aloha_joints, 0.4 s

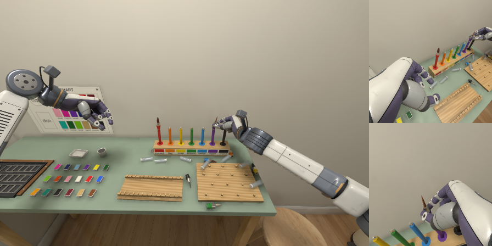R joints 59 43 -62 95 20 -36 117, 724 -137 167, 50 73 -46, 86 -50 14, 0, tips 22 38 123, 16 59 126, 7 45 62, -10 43 56, -22 42 51. L joints 61 49 -26 83 94 -90 21, 583 280 263, -25 -57 -79, -95 31 8, 13, tips 15 -27 124, 15 -66 126, 6 -43 74, -10 -40 66, -21 -39 60. Torso joints 625. Base. Camera 136 1 557, 84 1 -54, 1 -100 0
[1.071, 0.863, -0.447, 1.450, 1.637, -1.565, 0.362, 0.14, 0.015, -0.027, 0.124, 0.015, -0.066, 0.126, 0.006, -0.043, 0.074, -0.010, -0.040, 0.066, -0.021, -0.039, 0.060, 1.024, 0.754, -1.082, 1.650, 0.341, -0.622, 2.040, 0.00, 0.022, 0.038, 0.123, 0.016, 0.059, 0.126, 0.007, 0.045, 0.062, -0.010, 0.043, 0.056, -0.022, 0.042, 0.051, 0.625, 0.000, 0.000, 0.000]

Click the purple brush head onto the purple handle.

[1.077, 0.858, -0.451, 1.440, 1.634, -1.567, 0.359, 0.14, 0.015, -0.026, 0.124, 0.015, -0.066, 0.126, 0.006, -0.043, 0.074, -0.010, -0.040, 0.066, -0.021, -0.039, 0.060, 1.021, 0.742, -1.094, 1.632, 0.357, -0.622, 2.032, 0.00, 0.017, 0.051, 0.119, 0.019, 0.040, 0.119, 0.006, 0.045, 0.063, -0.010, 0.043, 0.056, -0.021, 0.042, 0.051, 0.625, 0.000, 0.000, 0.000]
